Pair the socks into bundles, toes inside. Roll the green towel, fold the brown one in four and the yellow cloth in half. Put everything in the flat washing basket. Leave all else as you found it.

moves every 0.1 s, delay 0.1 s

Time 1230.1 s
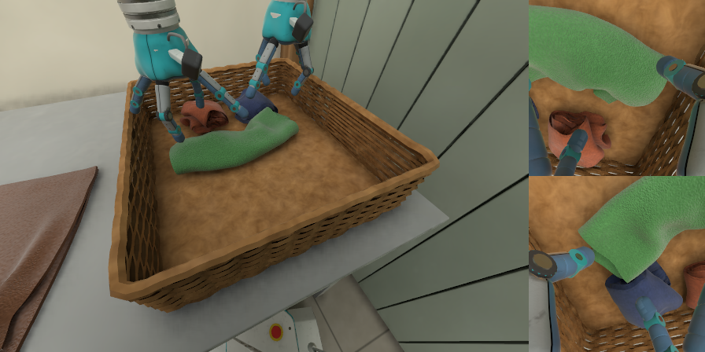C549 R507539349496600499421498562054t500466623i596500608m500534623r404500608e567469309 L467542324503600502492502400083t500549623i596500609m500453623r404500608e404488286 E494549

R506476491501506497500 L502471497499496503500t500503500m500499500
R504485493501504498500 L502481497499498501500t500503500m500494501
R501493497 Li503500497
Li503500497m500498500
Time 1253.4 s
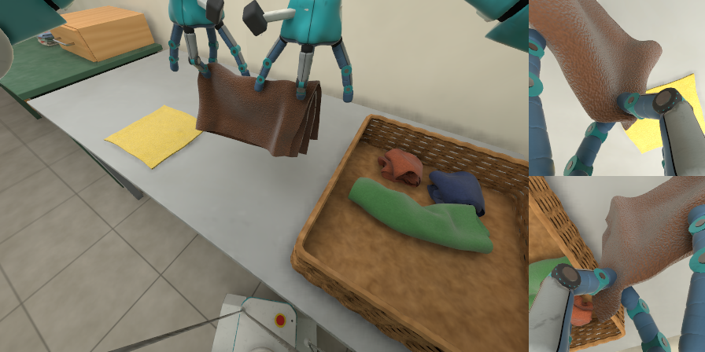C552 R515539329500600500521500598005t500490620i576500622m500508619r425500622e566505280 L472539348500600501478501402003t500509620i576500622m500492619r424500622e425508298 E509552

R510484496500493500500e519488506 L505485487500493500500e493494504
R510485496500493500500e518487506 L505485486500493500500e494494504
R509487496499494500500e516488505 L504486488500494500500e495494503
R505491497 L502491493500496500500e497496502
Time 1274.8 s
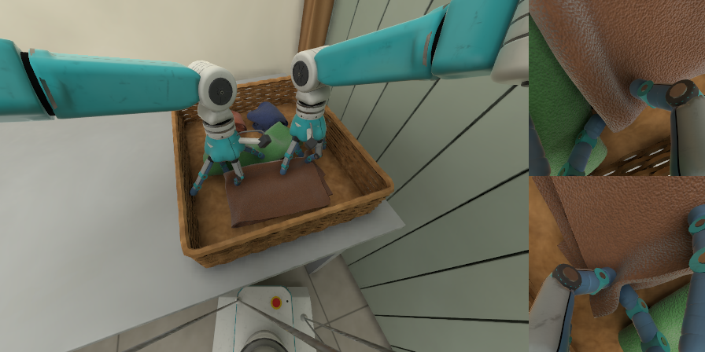C555 R524595334506599484437516576003t500490621i576500622m500507618r425500622e552507287 L479595319506598484562484423034t500524623i596500609m500476623r404500609e426516282 E500554

R500498499 L500489500
L500486500
R500497499 L500483499
R500497499 L500481499t500501500m500499500e492492505
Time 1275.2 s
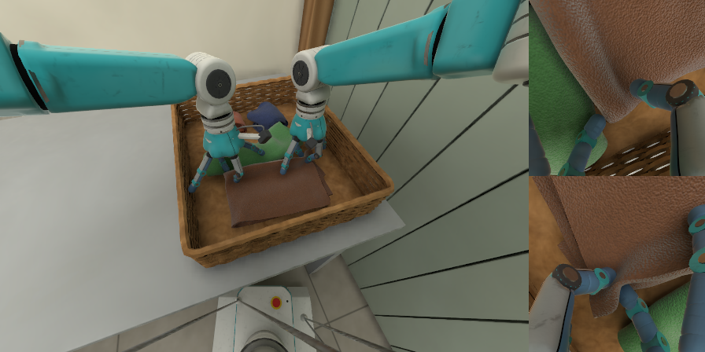C555 R525595334506599484437516576003t500490621i576500622m500507618r425500622e553507288 L479591319506599484562484423034t500524623i596500609m500476623r404500609e425515283 E500554

R500497499 L500481499e492491506
R500497499 L500480499
R500496500500501502500 L500480498502501500500m500499500
R500493500501502505500 L499478497504503501500t500501500
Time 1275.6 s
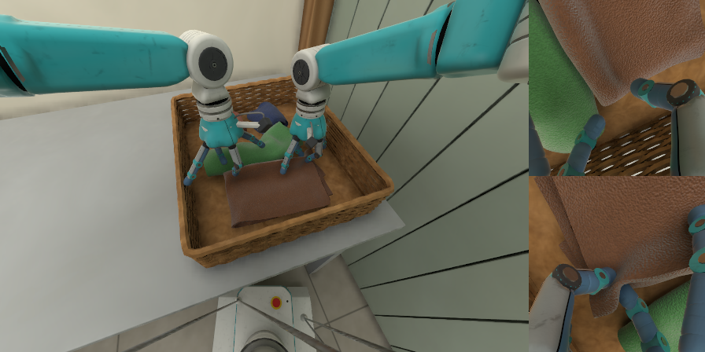C555 R524594334505599484437516576003t500490621i576500622m500507618r425500622e555507288 L479582319506599484562484423036t500525623i596500609m500476623r404500609e420511285 E500554

R499490499502502506500 L497477494504504501500
R499488498502502506500 L496475492504503501500m500499500
R498485498501502507500 L494474491504503501500
R497483498501502507500 L493474489504504502500t500501500
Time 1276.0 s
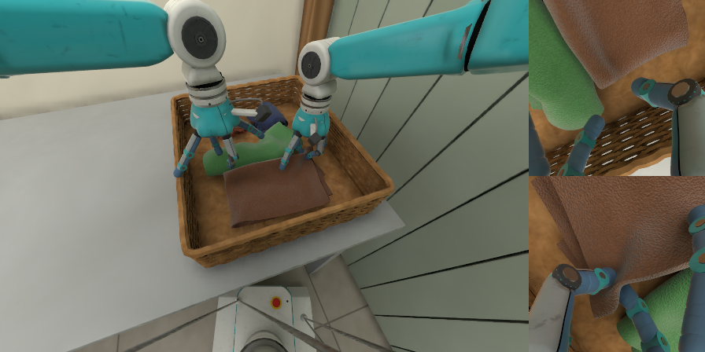C555 R524591334498599486439510578003t500490621i576500622m500507618r425500622e565507289 L478574317504599490559489420037t500526623i596500609m500475623r404500609e415509286 E500554

R497482498502502506500 L493475488504504502500
R497481498502503506500 L493476487505504501500m500499500
R497481498501503506500 L491479487505504501500
R496480498501503506500m500477482 L491482488504504501500
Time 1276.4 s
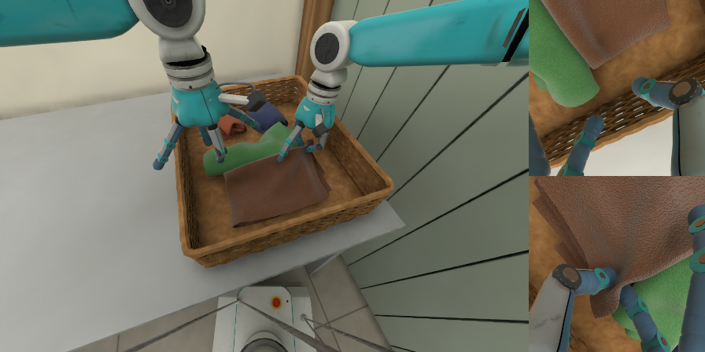C555 R522584334488599488441502581003t500490621i576500622m500507618r425500622e575506290 L475564312501600497554496416039t500526623i596500609m500474624r404500609e408505286 E500554

R495479498500506506500 L491485488502504501500
R495478499499510506500 L490487487500504500500
R494477499499513505500 L488489485499505500500
R493475499499513505500e513493501 L486490484500505500500
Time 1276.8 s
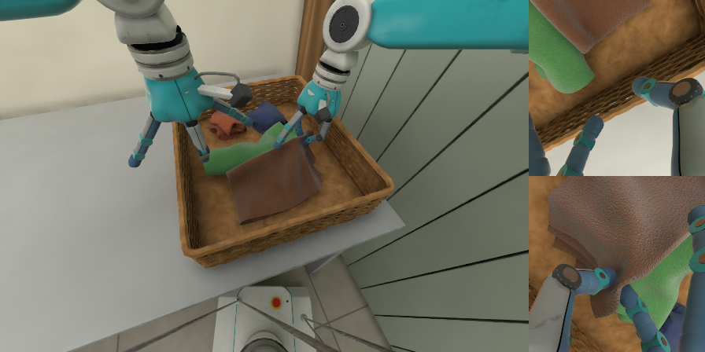C555 R520574333477597490451498587003t500490621i576500622m500507618r425500622e584504290 L470557307500600500548500412040t500526623i596500609m500473624r404500609e400503285 E500554

R492472500498513506500 L485490484500505500500
R491470501498513506500 L484489484500505500500
R490470500498513505500 L484490483500505500500e482491495
R490469500499513505500 L483491483500504500500
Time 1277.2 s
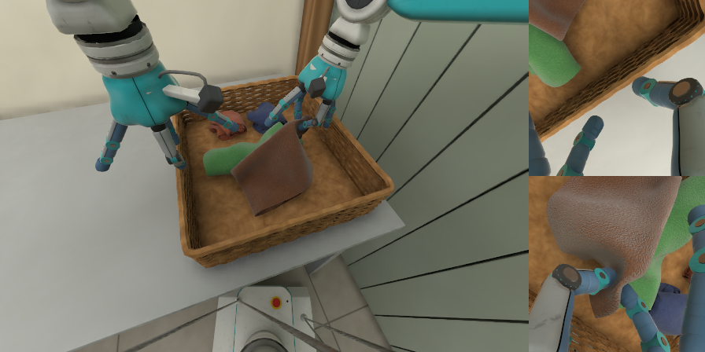C555 R516563334468594493469497595003t500490621i576500622m500507618r425500622e588501290 L463553300500600501541500409040t500526623i596500609m500473624r404500609e392500282 E500554

R489469500499512505500 L483492483499504500500
R489469500498512505500 L484493483499505500500
R489469500498513506500 L485493484500505500500
R489470500499513506500 L487493486500505500500
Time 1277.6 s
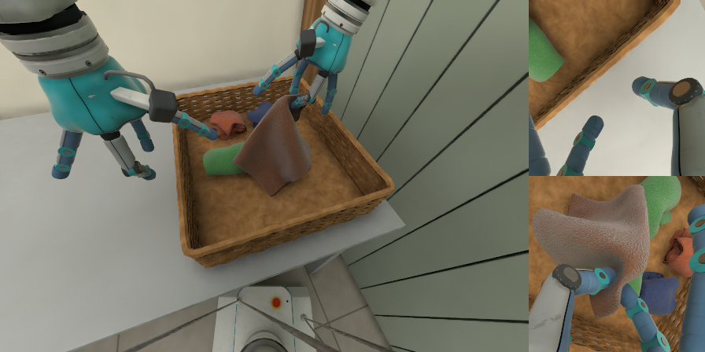C555 R511550334460592497488498599003t500490621i576500622m500507618r425500622e590499291 L456550293501600500535500406040t500526623i596500609m500473624r404500609e384497278 E500554

R489471499499513505500 L489494488500505501500
R489472500498513505500 L490495489500505501500
R489473499499514504500e502492503 L491496490500504500500
R489474499500514503500 L492497491500504500500
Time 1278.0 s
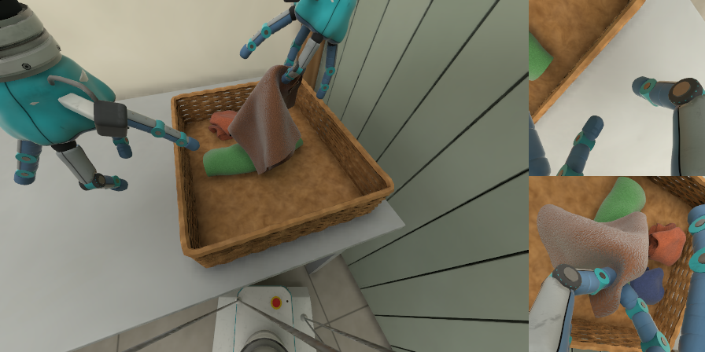C555 R507539334454589503505500600003t500490621i576500622m500507618r425500622e591497291 L452548288500600500528500404040t500526623i596500609m500473624r404500609e381495276 E500554

R489475498501515502500 L493496492500504500500
R488475498501515501500 L493496492500503500500
R488475498501515501500 L493496492500503500500
R488476498501515501500 L493497493500503500500
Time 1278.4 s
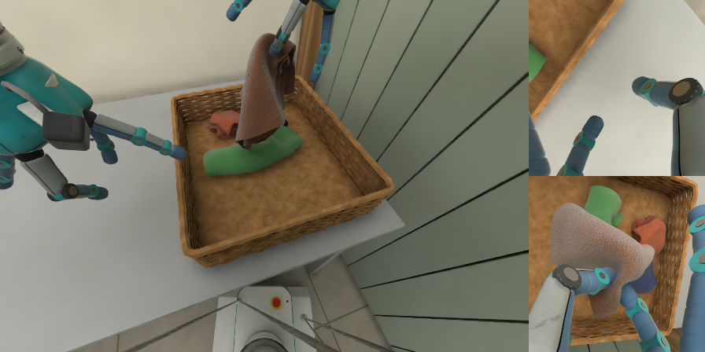C555 R501528334454587515529499596003t500490621i576500622m500507618r425500622e590493294 L448547285500600500523500403040t500526623i596500609m500473624r404500609e376493273 E500554

R488476498501515502500 L494497493500503500500
R487476498501515502500 L495497493500503500500
R487476498501515501500 L496497493500503500500
R487477498501515501500 L496498494500503500500
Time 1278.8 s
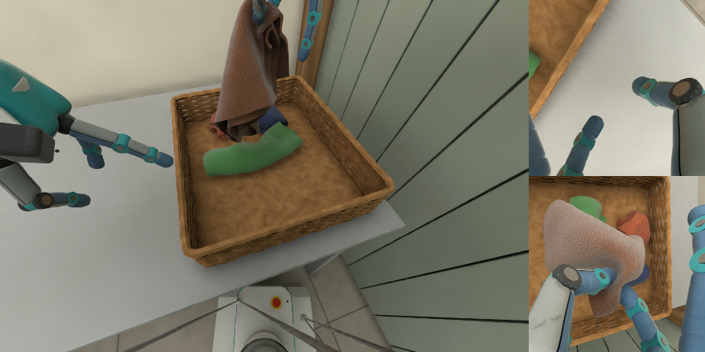C555 R496518334456586526550499587003t500490621i576500622m500507618r425500622e585490296 L446546282500600500518500402040t500526623i596500609m500473624r404500609e374492271 E500554

R487477498501515501500 L496498495500503500500
R487478498500515501500 L496498496500504500500
R486478498501515502500 L498498496500504500500
R487480498501514502500 L499498497500503500500
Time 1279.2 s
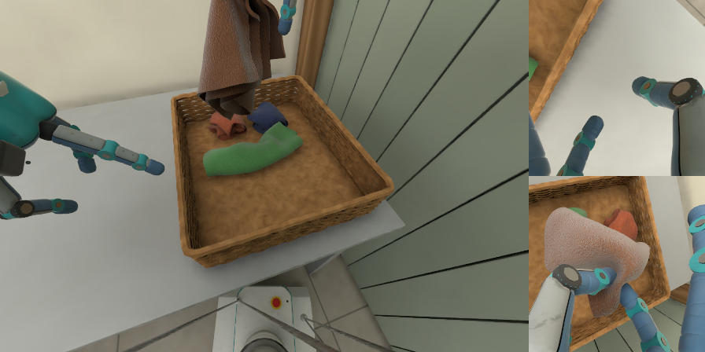C555 R491509333462585536568500573003t500490621i576500622m500507618r425500622e577486299 L444546280500600500513500401040t500526623i596500609m500473624r404500609e372491270 E500554

R492487498501509501500e489490504
hold
hold
hold
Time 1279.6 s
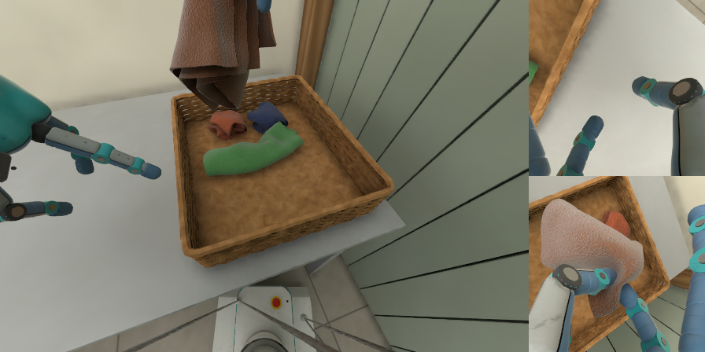C555 R488505333465585541576500565003t500491621i576500622m500507618r425500622e574483300 L444546280500600500511500401040t500526623i596500609m500473624r404500609e372491270 E500554

L499499499
R500498499
R500494499e494506497 L500494499e500500498
R500486499e489510494 L501486499e501497496
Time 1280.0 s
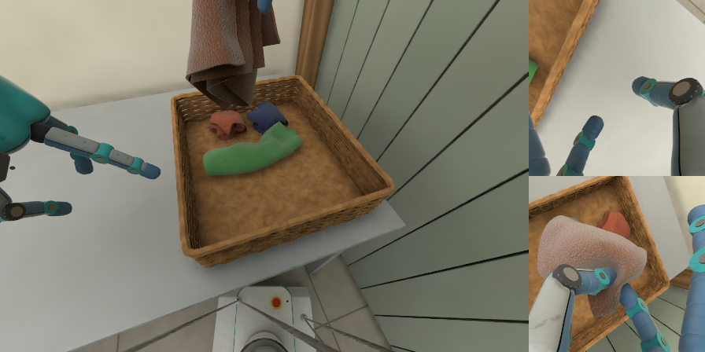C555 R488505333465585540576500566003t500491621i576500622m500507618r425500622e574483300 L444546280500600500511500401040t500526623i596500609m500473624r404500609e372490270 E500554

R500479498500500500500e485508492 L500479499e501493495
R500475498e483504492 L500476499e501491495
R500476499e483502491 L500477498e502490496
R500481499e483503489 L500482499e502491495
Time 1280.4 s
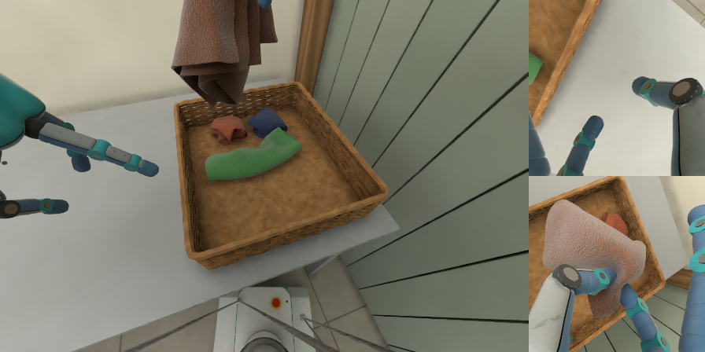C555 R488503333465585540575500566003t500491621i576500622m500507618r425500622e567494296 L444544280500600500511500401040t500526623i596500609m500473624r404500609e373494268 E500554

R500490499e484508488 L500489499e502496494
Re489508491 L500496499e502501496
Le501503498
hold
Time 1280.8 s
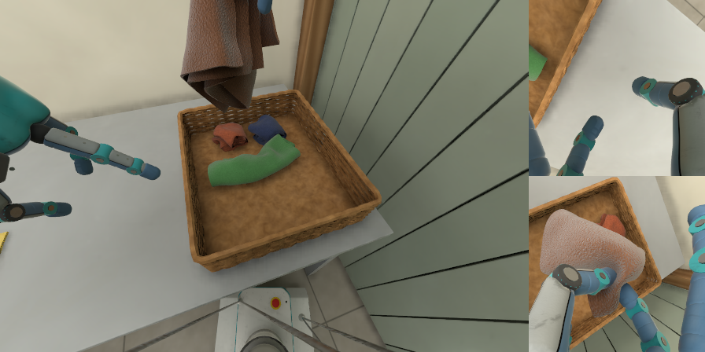C555 R488505333465585540575500566003t500491621i576500622m500507618r425500622e563502292 L444546280500600500511500401040t500526623i596500609m500473624r404500609e373499266 E500554

hold
hold
hold
E503489
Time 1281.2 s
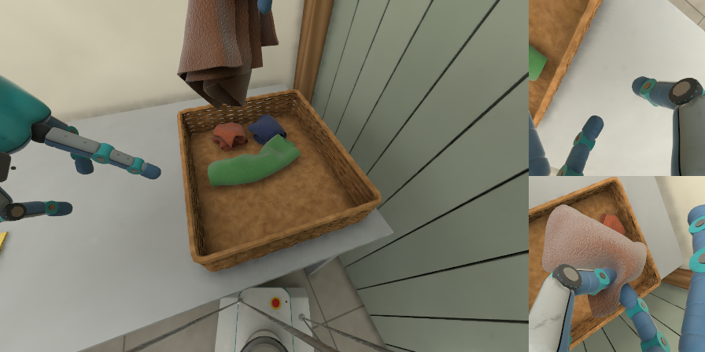C555 R488505333465585540575500566003t500491621i576500622m500507618r425500622e562501292 L444546280500600501511500401040t500526623i596500609m500473624r404500609e373499266 E500554

E512465
E522434
E529413
E529412
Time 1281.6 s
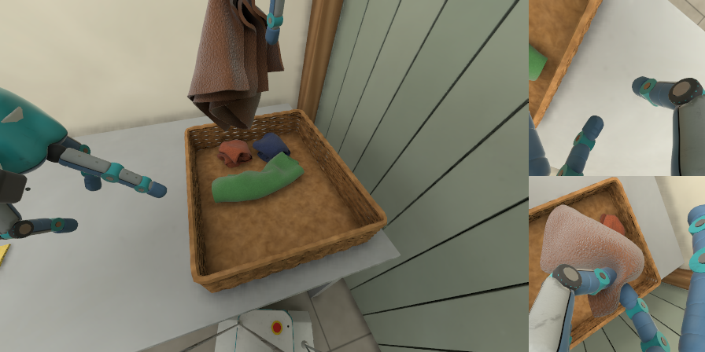C548 R492507332467585542578500563003t500491621i576500622m500507618r425500622e565504288 L446548280500600501507501400040t500526623i596500609m500473624r404500609e375501269 E502548

E522434
hold
hold
hold
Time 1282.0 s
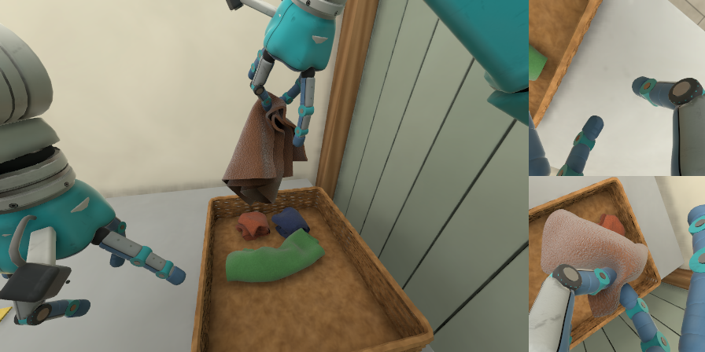C530 R502513330471585545584500554003t500491621i576500622m500507618r425500622e570510278 L451554283500600501496501400040t500526623i596500609m500473624r404500609e379507279 E508530

hold
hold
hold
hold
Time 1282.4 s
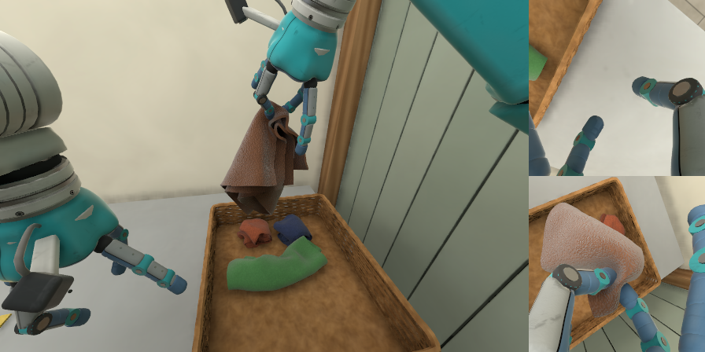C529 R503513329472585545584500554003t500491621i576500622m500507618r425500622e571510278 L452554283500600501496501400040t500526623i596500609m500473624r404500609e380507280 E509529

hold
hold
hold
hold
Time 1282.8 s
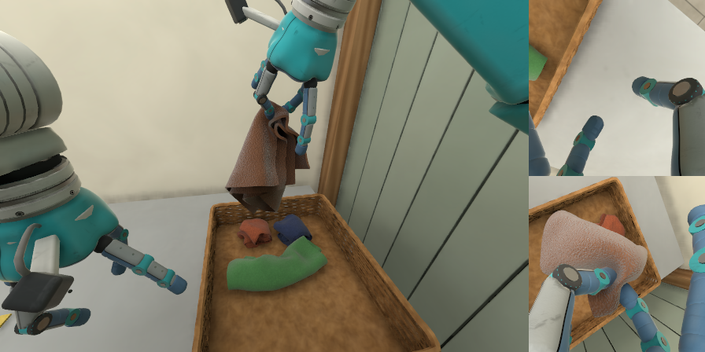C529 R503513329472585545584500554003t500491621i576500622m500507618r425500622e571510278 L452554283500600501496501400040t500526623i596500609m500473624r404500609e380507280 E509529

hold
hold
hold
hold
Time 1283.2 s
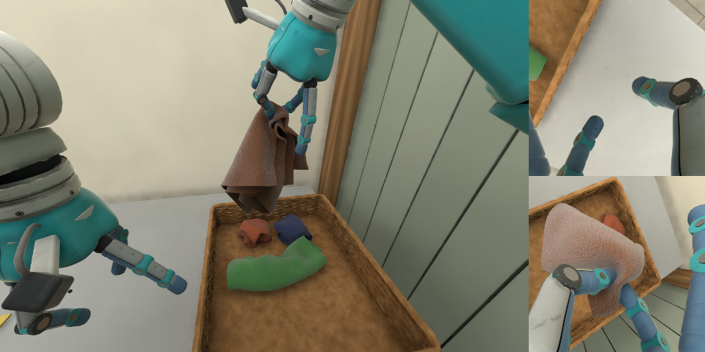C529 R503513329472585545584500554003t500491621i576500622m500507618r425500622e571510278 L452554283500600501496501400040t500526623i596500609m500473624r404500609e380507280 E509529

hold
hold
hold
hold
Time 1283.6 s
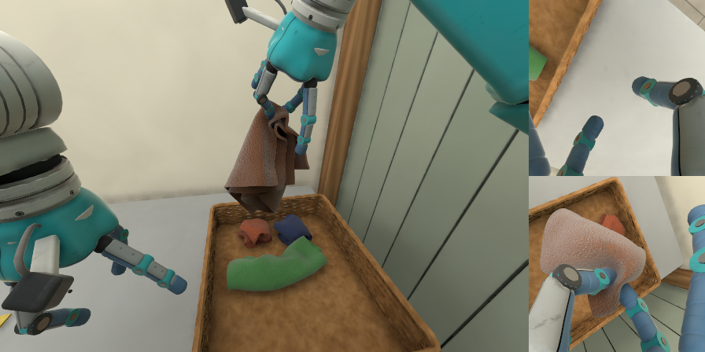C529 R503513329472585545584500554003t500491621i576500622m500507618r425500622e571510278 L452554283500600501496501400040t500526623i596500609m500473624r404500609e380507280 E509529

hold
hold
hold
hold
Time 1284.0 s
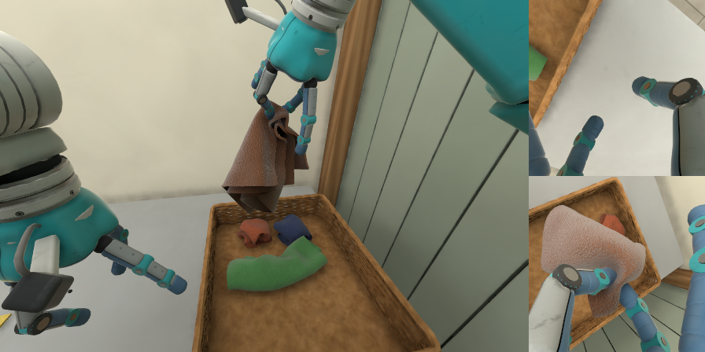C529 R503513329472585545584500554003t500491621i576500622m500507618r425500622e571510278 L452554283500600501496501400040t500526623i596500609m500473624r404500609e380507280 E509529

hold
hold
hold
hold
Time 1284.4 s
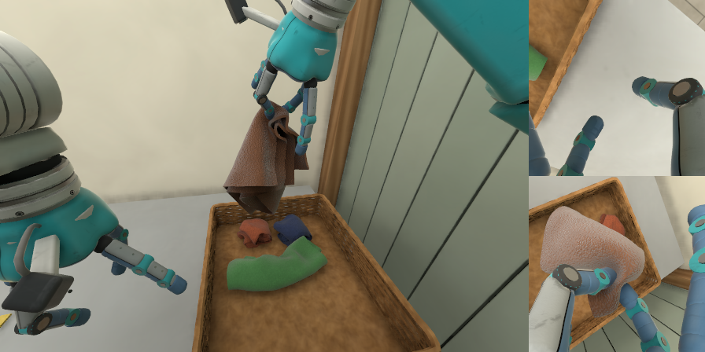C529 R503513329472585545584500554003t500491621i576500622m500507618r425500622e571510278 L452554283500600501496501400040t500526623i596500609m500473624r404500609e380507280 E509529

hold
hold
hold
hold
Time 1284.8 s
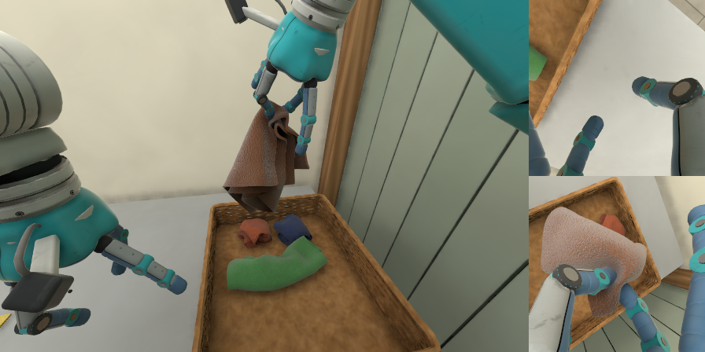C529 R503513329472585545584500554003t500491621i576500622m500507618r425500622e571510278 L452554283500600501496501400040t500526623i596500609m500473624r404500609e380507280 E509529

hold
hold
hold
hold
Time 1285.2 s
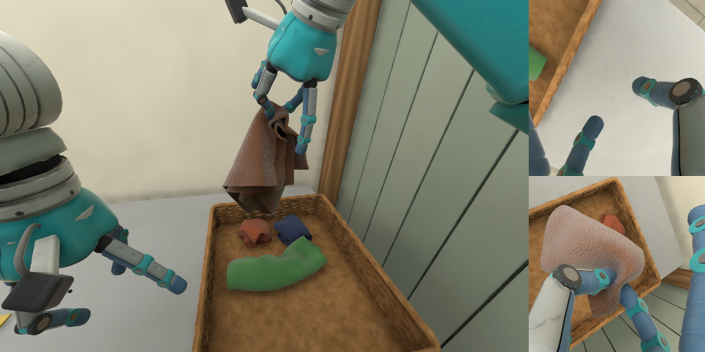C529 R503513329472585545584500554003t500491621i576500622m500507618r425500622e571510278 L452554283500600501496501400040t500526623i596500609m500473624r404500609e380507280 E509529

hold
hold
hold
hold
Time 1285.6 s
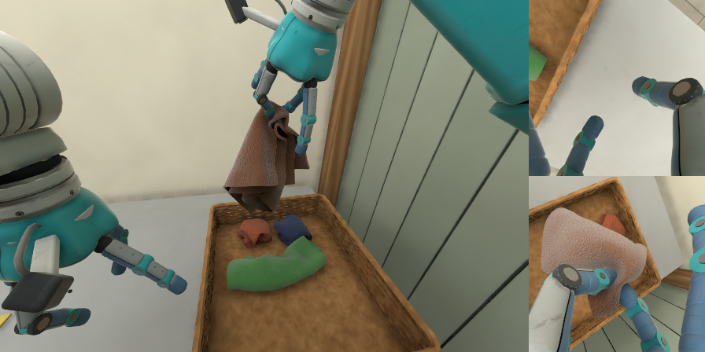C529 R503513329472585545584500554003t500491621i576500622m500507618r425500622e571510278 L452554283500600501496501400040t500526623i596500609m500473624r404500609e380507280 E509529

hold
hold
hold
hold
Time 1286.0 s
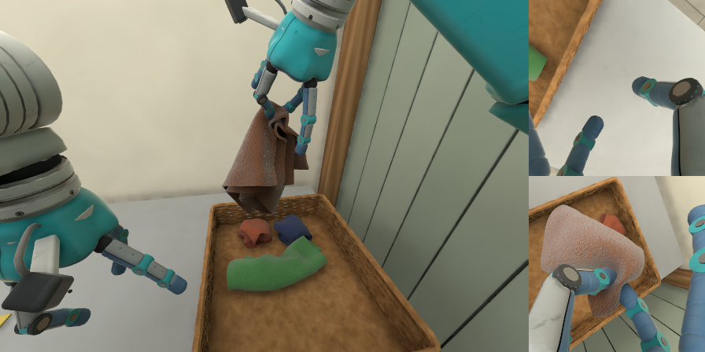C529 R503513329472585545584500554003t500491621i576500622m500507618r425500622e571510278 L452554283500600501496501400040t500526623i596500609m500473624r404500609e380507280 E509529

hold
hold
hold
hold
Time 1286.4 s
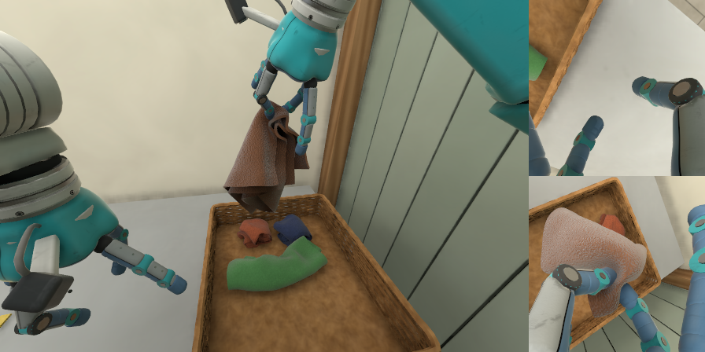C529 R503513329472585545584500554003t500491621i576500622m500507618r425500622e571510278 L452554283500600501496501400040t500526623i596500609m500473624r404500609e380507280 E509529

hold
hold
hold
hold
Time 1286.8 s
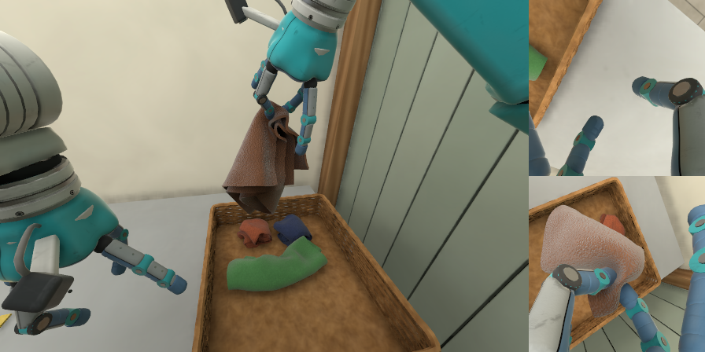C529 R503513329472585545584500554003t500491621i576500622m500507618r425500622e571510278 L452554283500600501496501400040t500526623i596500609m500473624r404500609e380507280 E509529

hold
hold
hold
hold
